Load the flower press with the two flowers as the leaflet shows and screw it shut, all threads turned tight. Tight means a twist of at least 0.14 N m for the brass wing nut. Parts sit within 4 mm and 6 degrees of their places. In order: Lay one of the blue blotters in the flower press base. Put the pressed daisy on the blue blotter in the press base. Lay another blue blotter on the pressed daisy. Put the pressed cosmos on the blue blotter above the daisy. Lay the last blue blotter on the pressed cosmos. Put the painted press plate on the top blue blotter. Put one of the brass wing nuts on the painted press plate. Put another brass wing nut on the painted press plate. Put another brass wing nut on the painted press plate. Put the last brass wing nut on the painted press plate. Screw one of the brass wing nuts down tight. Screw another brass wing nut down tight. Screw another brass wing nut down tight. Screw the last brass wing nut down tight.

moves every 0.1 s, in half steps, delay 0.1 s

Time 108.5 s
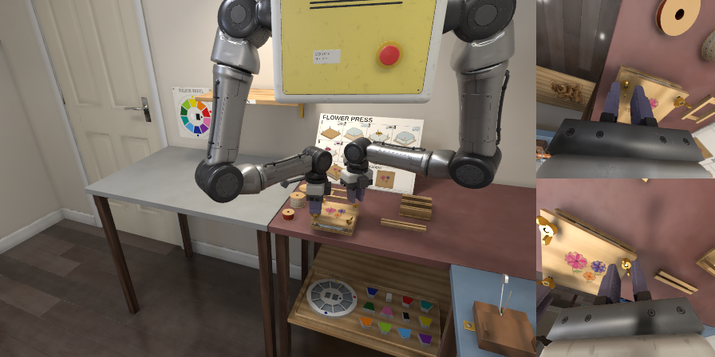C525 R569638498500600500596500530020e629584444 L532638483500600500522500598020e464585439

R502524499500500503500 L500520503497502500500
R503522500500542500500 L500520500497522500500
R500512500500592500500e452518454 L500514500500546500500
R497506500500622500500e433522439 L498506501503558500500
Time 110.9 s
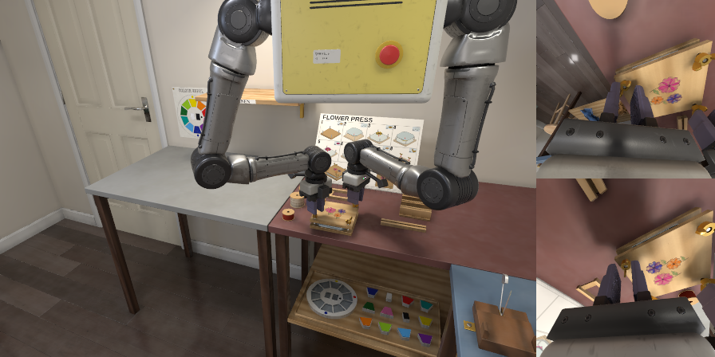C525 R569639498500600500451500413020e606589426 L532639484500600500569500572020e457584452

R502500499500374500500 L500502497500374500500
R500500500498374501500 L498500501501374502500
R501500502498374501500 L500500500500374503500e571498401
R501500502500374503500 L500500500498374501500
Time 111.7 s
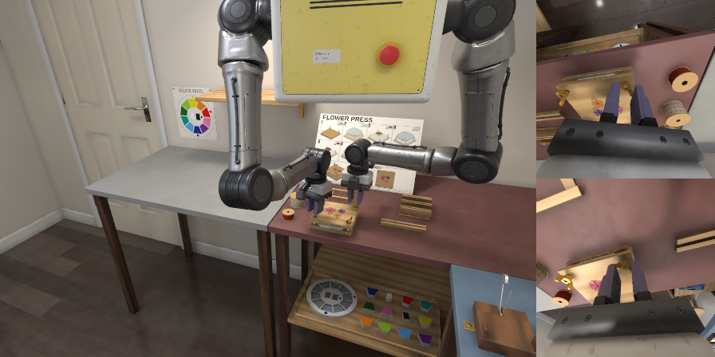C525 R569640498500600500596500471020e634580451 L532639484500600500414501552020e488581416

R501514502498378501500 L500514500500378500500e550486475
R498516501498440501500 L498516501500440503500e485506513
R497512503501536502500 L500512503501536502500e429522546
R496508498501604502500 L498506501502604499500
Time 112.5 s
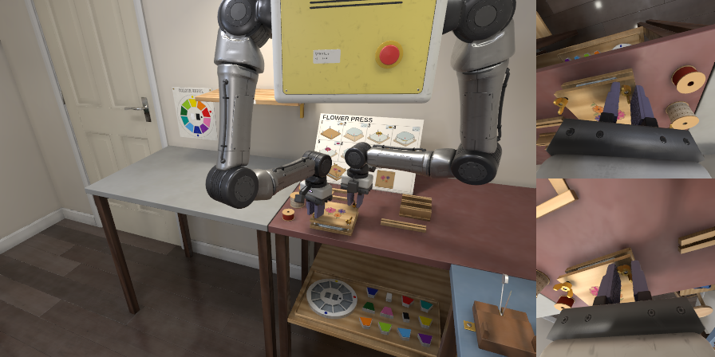C525 R569643498500600500570500428020e628584443 L532642484500600500450500587020e469585433

R500500500500626500500 L500500500499626498500
R500500500500626500500 L500500500499626498500
R500500500500628500500 L500500500500626497500
R498500501500628500500e411512447 L501500502500626497500
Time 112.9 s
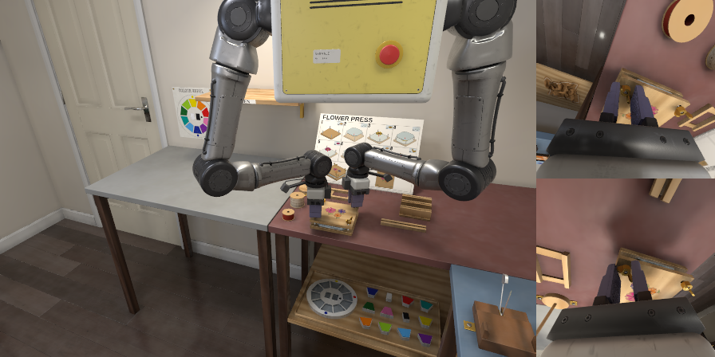C525 R569643498499600500487500401020e615588431 L532642483500600500537500593020e457584453

R498500501500626500500 L501500502500626500500
R500500500498626501500 L500500503500626500500
R500500500498626501500 L501500502502626499500
R500500500499628498500 L501500502500626497500e494478582
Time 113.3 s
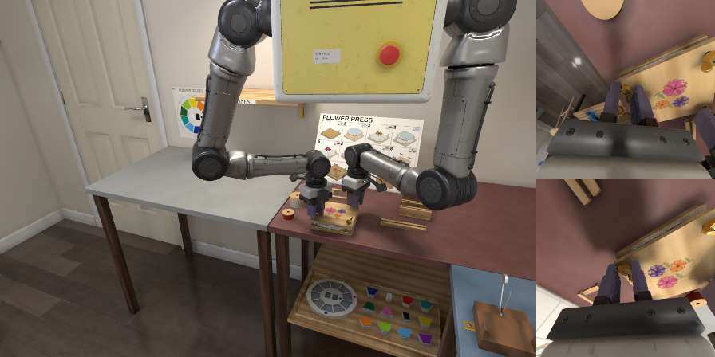C525 R569643498499600500415499448020e596588421 L532642483500600500596500529020e453581472

R500500500499626498500 L501500502499626498500
R500500500500596500500 L501498502500596500500
R500500500500546500500 L501498502500548500500
R500500500500512500500
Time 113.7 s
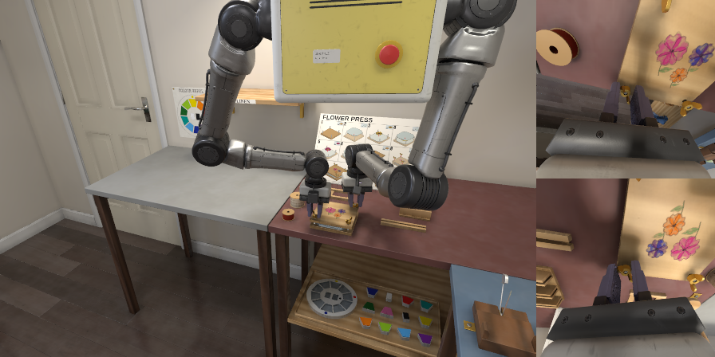C525 R569643498500600500401500511020e580586418 L532642484500600500594500465020e453577485

hold
hold
hold
R501492502500450500500 L502492499500450500500
R501486502500400500500 L502486499500400500500
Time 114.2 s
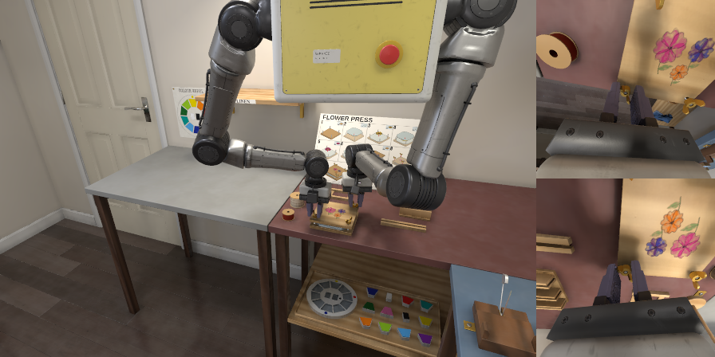C525 R569643498499600500400500509020e583586418 L532642484500600499594500467020e453578483

R503484500502374499500 L503486497500376500500e496524413
R500488500501372502500 L501488502500374500500e505524408
R500492500501374502500 L500492500500374500500
R500496500500374500500 L500498500501374502500
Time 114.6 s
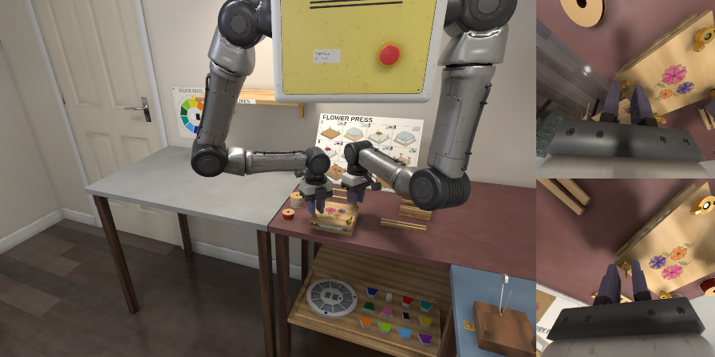C525 R569640498500600500429500429020e604589424 L532639484501600499586500551020e453582465

R500500500500374500500 L500500500501374502500
R500500500498374501500e580490552 L500500500501374502500
R500500500498374501500 L500500500500374500500
R500500500500374500500 L500500500498374501500
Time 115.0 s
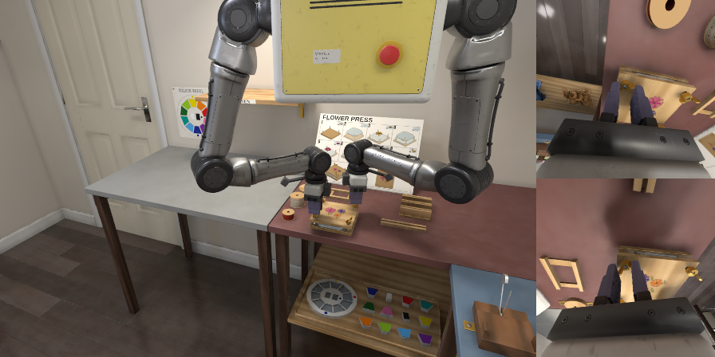C525 R569640498500600500511500401020e620587435 L532639484500600500514500599020e460585446

R501500502500374500500 L500500500498374501500e565500398
R501500502501374502500 L503500500501374502500
R500500500500374503500 L502500499501374502500
R500502500500374500500e543472558 L500502500501374502500
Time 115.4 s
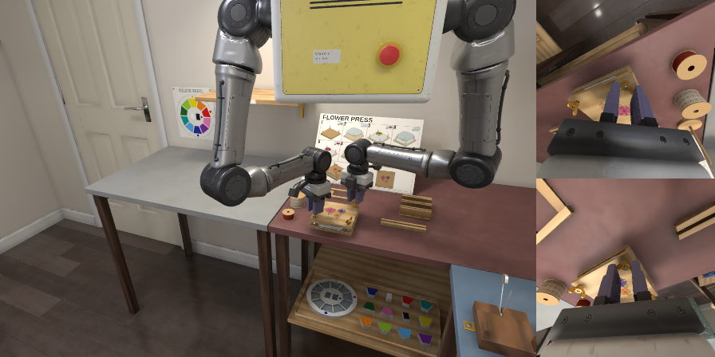C525 R569640498500600500585500447020e633581449 L532639484500600499431501573020e475584426

R500508503500374500500 L501510502500374500500
R499516498500390500500 L500516500500390500500
R502516499500474500500 L502516499500474500500
R498510501498564501500 L501510502501566502500
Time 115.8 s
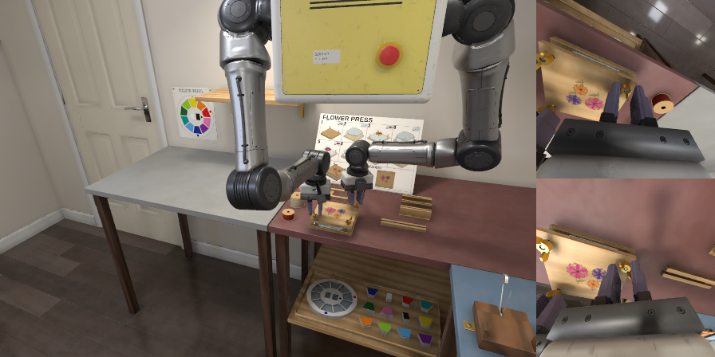C525 R569642498500600500597500523020e637577458 L532641483501600499400501501020e490581415

R493506501498616501500e462532438 L494504502501618502500
R498502501500628500500 L498500501500628500500
R500500500500628500500 L503500500500628497500
R500500500500628500500 L502502499499626498500
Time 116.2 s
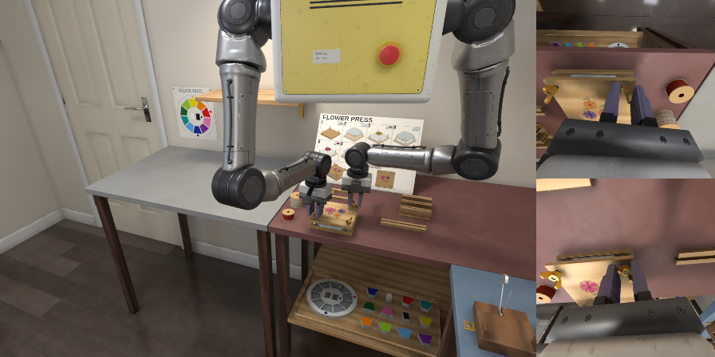C525 R569643498499600500585500448020e630583445 L532642484500600500431500572020e471585431

R500500500500626500500e436526436 L500500500499626498500
R500500500500626500500 L500500500500626500500
R499500498499626498500 L499500498502626499500
R500500500499628498500 L500500500499626498500
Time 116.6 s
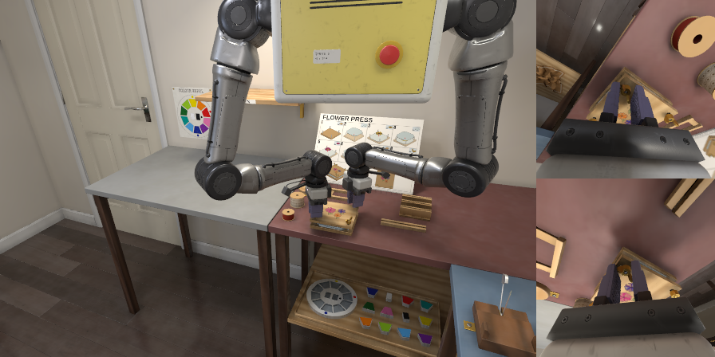C525 R569643498499600500513500401020e617588432 L532642484500600500513500599020e458585450

R500500500499628498500 L500500500499626498500
R500500500500626500500 L500500500500626500500
R500500500500626500500e399498458 L501500502502626499500
R500500500500626500500 L501500502499626498500
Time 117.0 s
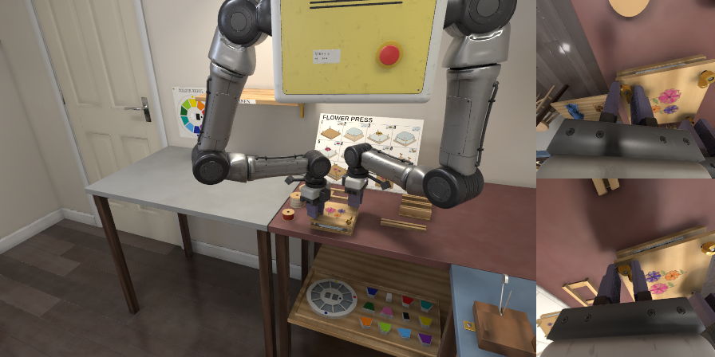C525 R569643498499600500430499428020e599589422 L532642483500600500586500551020e453581470

R498500501499628498500 L501500502499626498500e497478579
R500500500499610498500 L501498502500610500500
R500494500500526500500 L501492502502526499500
R500486500502434499500 L503484500500436500500
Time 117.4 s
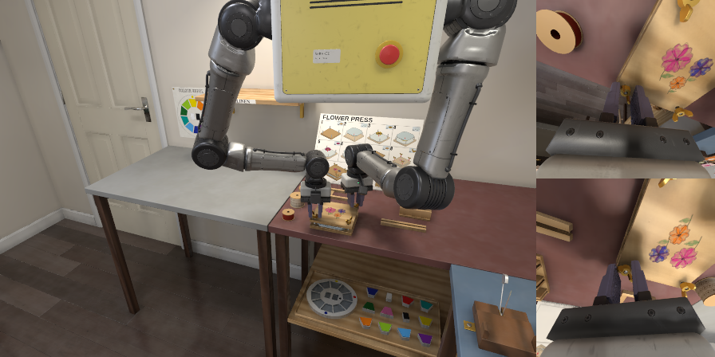C525 R569643498499600499400500501020e583586418 L532642484500600500597500475020e452578482

R503484500502384499500 L503484495499384498500
R503486500500374500500 L503488500500374500500
R500492503500372503500 L500494503500372500500e511522406
R498496501500372500500 L500498500500372500500
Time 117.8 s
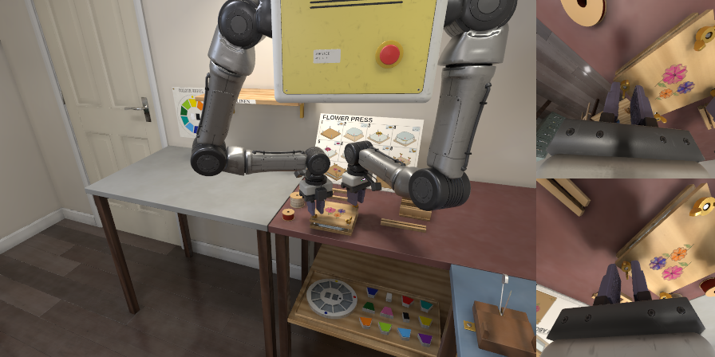C525 R569640498500600500429500430020e603589424 L532639484500600499586500550020e453582466

R502500499500374500500 L500500497498374501500
R499500498500374500500 L500500500500374503500
R501500502498374501500 L501500502501374502500
R500500500498374501500e568482557 L502500499501374502500
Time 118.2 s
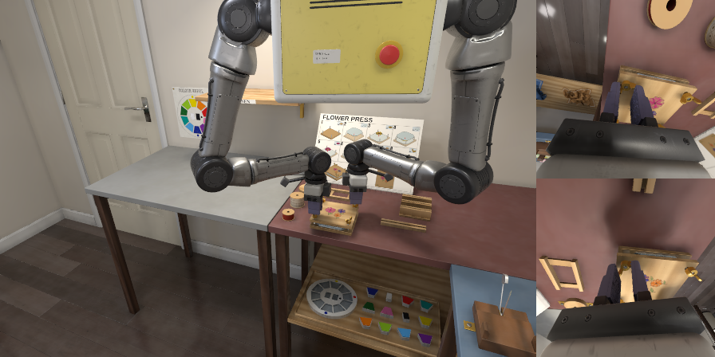C525 R569640498500600500511500401020e621587436 L532639484500600499514501599020e460585446

R500500500498374501500 L500500500500374500500
R500500500501374502500 L500500500500374500500
R501500502501374502500 L500500500501374502500
R500502500500374500500e544470560 L502502499500374503500
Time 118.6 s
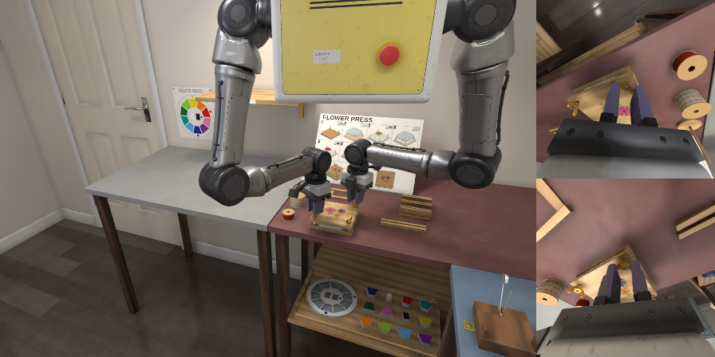C525 R569640498500600500585500447020e633581449 L532639484501600500431501573020e474584427

R500508500500374500500 L500510500498374501500
R500516500500382500500 L500516500500382500500
R501514502500424500500 L500512500501424502500
R500504500498470501500
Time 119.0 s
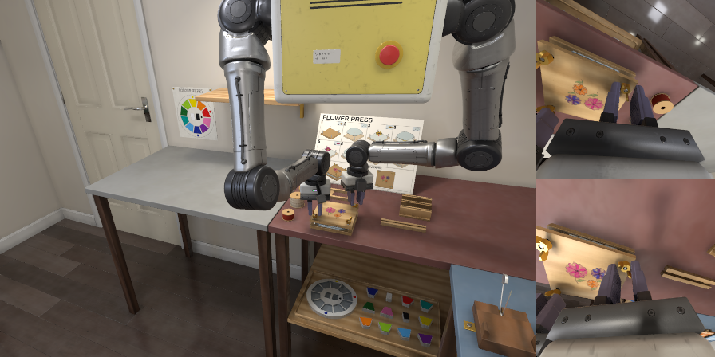C525 R569642498500600500596499528020e638576460 L532642483501600499400501496020e492580414

R497500500 L498500501
hold
hold
L501500502500500500500
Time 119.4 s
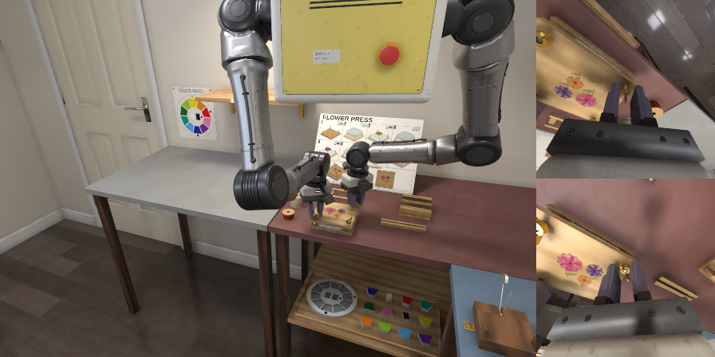C525 R569642498500600500594500533020e638576460 L532642483500600500400500491020e492580414

R497502500500526500500 L501502502500526500500
R498504501500574500500 L501504502500574500500
R497504500500612500500e466532440 L497504500500612500500
R499504498500626500500 L497504500499626498500
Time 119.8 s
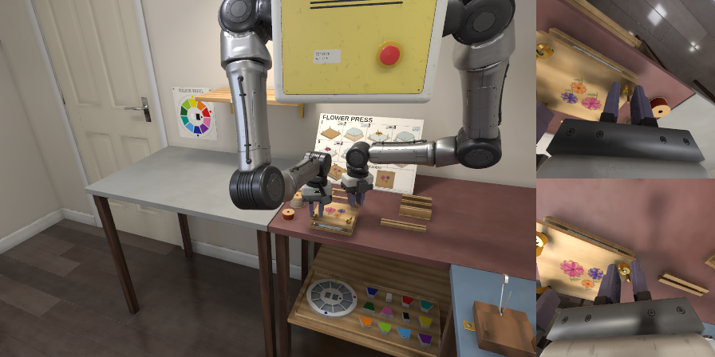C525 R569643498499600500600501501020e635579454 L532642484500600500403500524020e482583421

R502502499500626500500 L500502500499626498500
R500500500500626500500 L503500500500626497500
R500500500499626498500e439528436 L502500499500626497500
R500500500499626498500 L502500499499626498500
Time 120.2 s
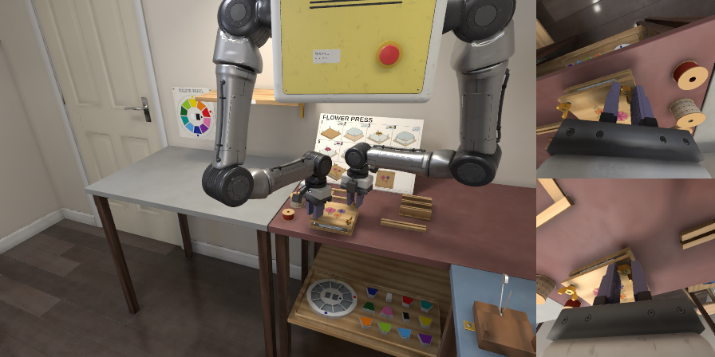C525 R569643498499600500563500423020e625585440 L532642484500600500459500591020e465585439

R500500500500628500500 L500500500500626500500
R500500500500628500500 L500500500500626500500
R500500500500626500500 L500500500500626500500e468488591
R500500500499626498500 L500500500500626500500
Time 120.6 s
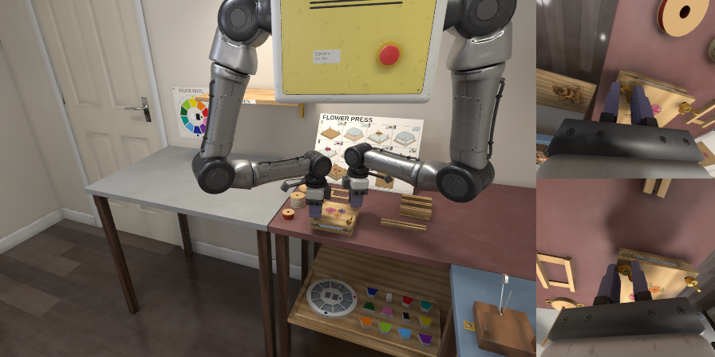C525 R569643498499600500478500402020e611589428 L532643483500600500545500589020e456584459

R500500500499626498500 L500500500499626498500
R498500501500626500500e396496460 L500500503499626498500
R498502501500626500500 L500500503500626497500
R500500500500626500500 L501500502502626499500
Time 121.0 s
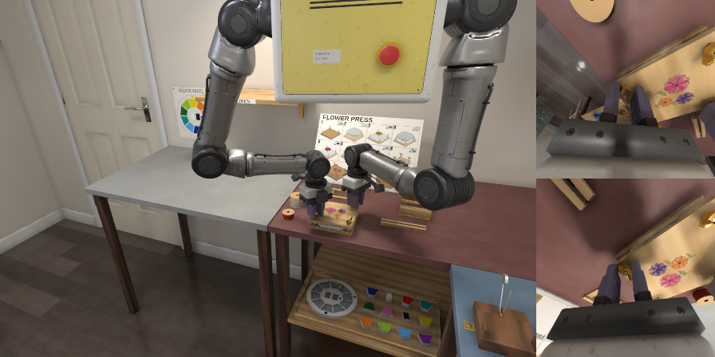C525 R569643498499600500410499456020e590588420 L532643483500600499598500520020e452579477

R500496500 L501496502500574500500
R500490500500478500500 L501488502500478500500e497504481
R501484502502402499500 L504484499499404498500e495520430
R503484500502374499500 L503486497500376500500
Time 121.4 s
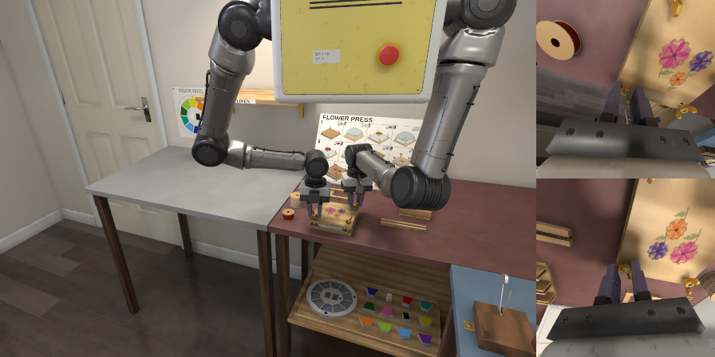C525 R569642498500600500402500479020e590588420 L532641484500600500600500497020e452579477

R500490500500372500500 L503490500500372500500
R498496501498372501500 L501494502501372502500
R500500500498374501500 L500498500501372502500
R502500499500374500500 L500500500500374500500
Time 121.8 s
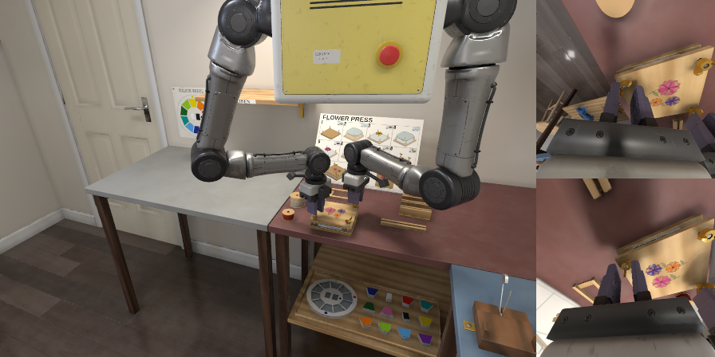C525 R569640498500600500457500410020e610589428 L532639484500600500565500576020e455583459

R500500500501374502500 L500500500500374500500e537510399
R500500500500374503500 L500500500498374501500
R500500500498374501500e564480558 L502502499498374501500
R500500500500374500500 L500502500501374502500
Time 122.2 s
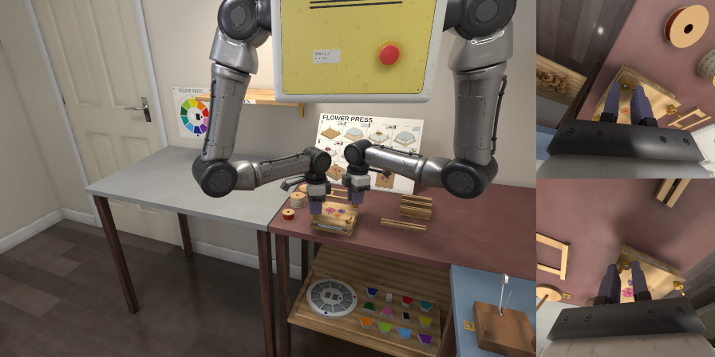C525 R569640498500600500543500410020e626585440 L532639484501600499480501598020e464585439

R498500501500374500500 L500500500501374502500
R501500502500374500500 L502498499501374502500
R501504502500374500500e541470560 L503504500500374500500
R500512500501374502500 L500514500500374500500
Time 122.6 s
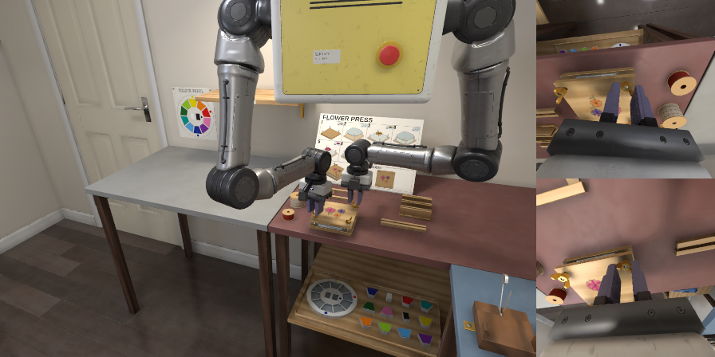C525 R569640498500600500597500478020e636579454 L532639484500600500411500546020e481583421

R499516498498428501500 L500518500500428500500
R501514502498522501500 L500514500501524502500
R496508501498596501500 L498506504501598502500
R496504498500624500500e459534432 L497502500500624500500
